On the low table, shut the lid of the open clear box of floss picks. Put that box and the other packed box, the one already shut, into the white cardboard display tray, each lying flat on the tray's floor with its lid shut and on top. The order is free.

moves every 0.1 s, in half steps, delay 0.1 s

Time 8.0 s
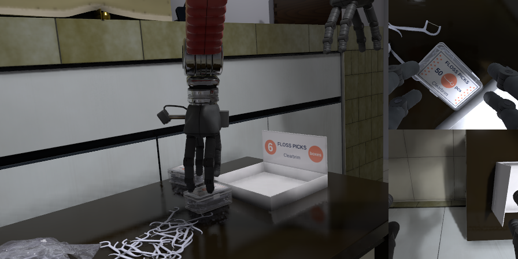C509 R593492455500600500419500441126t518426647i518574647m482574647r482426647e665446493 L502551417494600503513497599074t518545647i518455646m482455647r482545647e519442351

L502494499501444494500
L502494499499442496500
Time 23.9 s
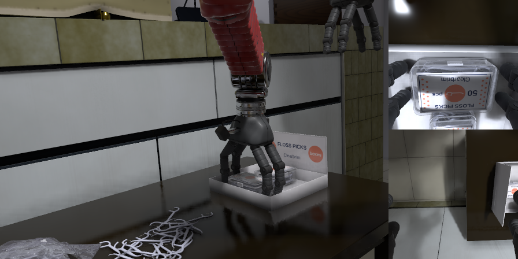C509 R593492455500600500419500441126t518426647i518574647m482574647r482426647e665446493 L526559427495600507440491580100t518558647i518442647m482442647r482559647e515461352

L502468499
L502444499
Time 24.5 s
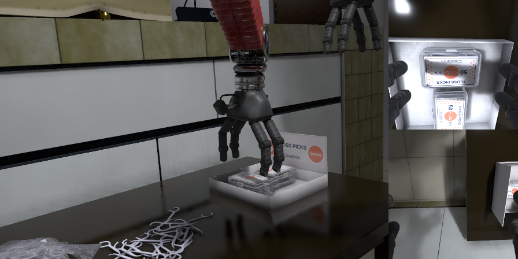C509 R593492455500600500419500441126t518426647i518574647m482574647r482426647e665446493 L526542427495600507440491580101t518558647i518442647m482442647r482559647e516453346

L498398491e507468474
L495414468e507478457
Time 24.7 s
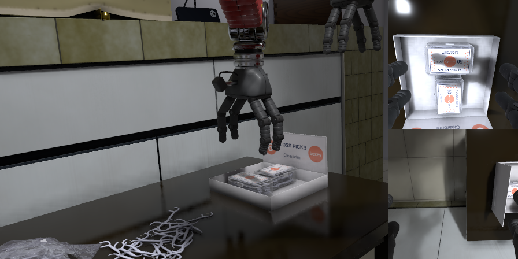C509 R593492455500600500419500441126t518426647i518574647m482574647r482426647e665446493 L526531426495600507440491580101t518558647i518442647m482442647r482559647e517449343

L494436441e505498432
L492462425
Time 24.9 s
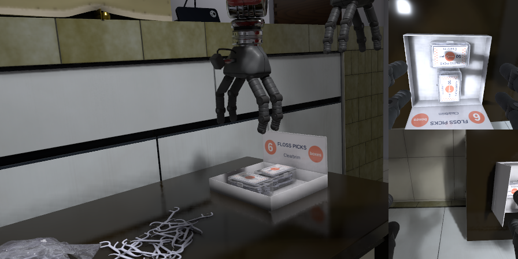C509 R593492455500600500419500441126t518426647i518574647m482574647r482426647e665446493 L525522422495600507440491580101t518558647i518442647m482442647r482559647e517449335

L490484426
L491496443
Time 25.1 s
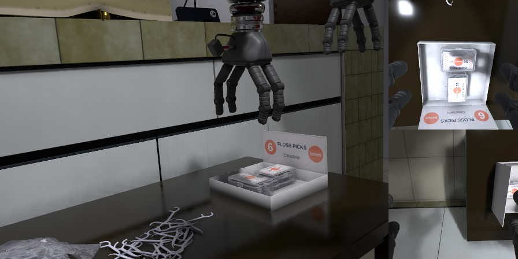C509 R593492455500600500419500441126t518426647i518574647m482574647r482426647e665446493 L524519414495600508440491580101t518558647i518442647m482442647r482559647e518451327

L495498461
L500498480
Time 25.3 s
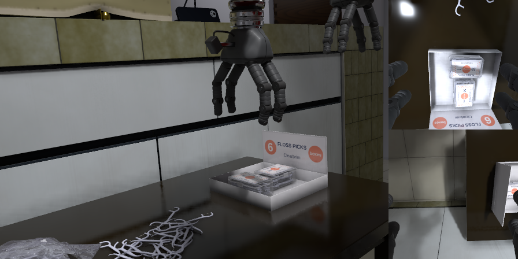C509 R593492455500600500419500441126t518426647i518574647m482574647r482426647e665446493 L523519409495600508440491580101t518558647i518442647m482442647r482559647e519453324

hold
hold
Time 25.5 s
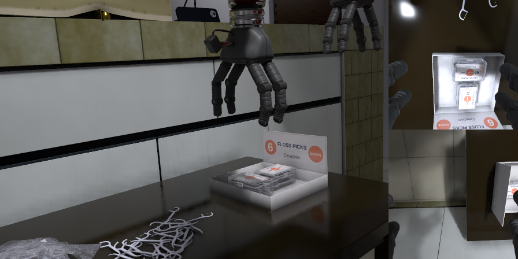C509 R593492455500600500419500441126t518426647i518574647m482574647r482426647e665446493 L523519407495600507441491580101t518558647i518442647m482442647r482559647e519454321

hold
L499498498500498500500
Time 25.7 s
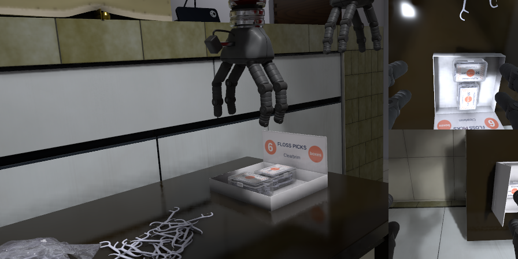C509 R593492455500600500419500441126t518426647i518574647m482574647r482426647e665446493 L523519407495600507440491580101t518558647i518442647m482442647r482559647e519454321

hold
hold
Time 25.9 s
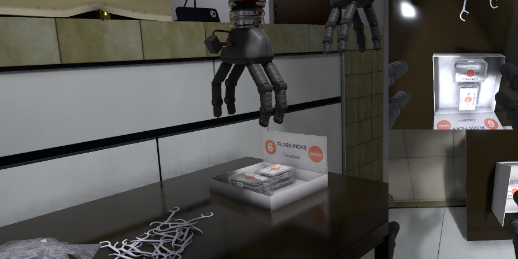C509 R593492455500600500419500441126t518426647i518574647m482574647r482426647e665446493 L523520407495600507440491579101t518558647i518442647m482442647r482559647e519454321

L502496499
hold
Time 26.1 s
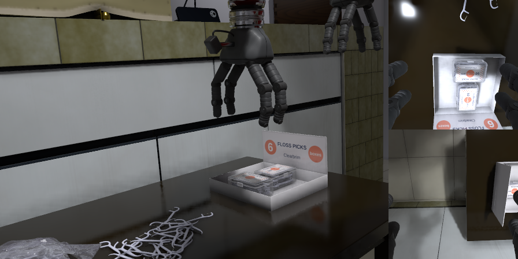C509 R593492455500600500419500441126t518426647i518574647m482574647r482426647e665446493 L523520407495600507440491579101t518558647i518442647m482442647r482559647e519454321

hold
hold
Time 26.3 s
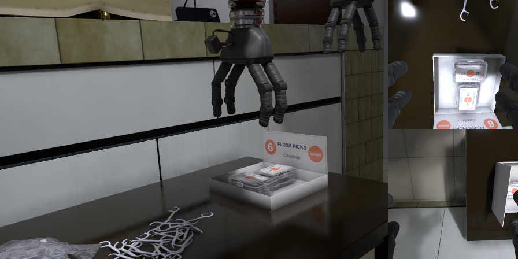C509 R593492455500600500419500441126t518426647i518574647m482574647r482426647e665446493 L523519407495600507440491579101t518558647i518442647m482442647r482559647e519454321

hold
hold
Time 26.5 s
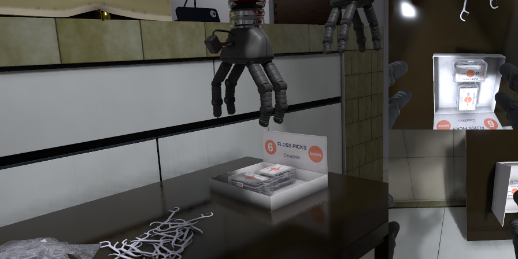C509 R593492455500600500419500441126t518426647i518574647m482574647r482426647e665446493 L523519407495600507440491579101t518558647i518442647m482442647r482559647e519454321

hold
hold
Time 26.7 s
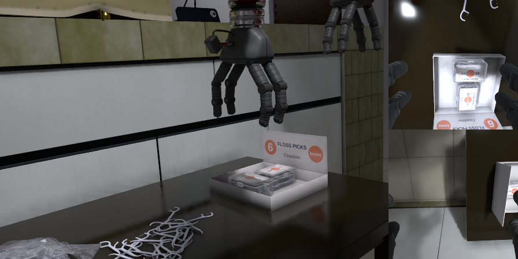C509 R593492455500600500419500441126t518426647i518574647m482574647r482426647e665446493 L523519407495600507440491579101t518558647i518442647m482442647r482559647e519454321

done
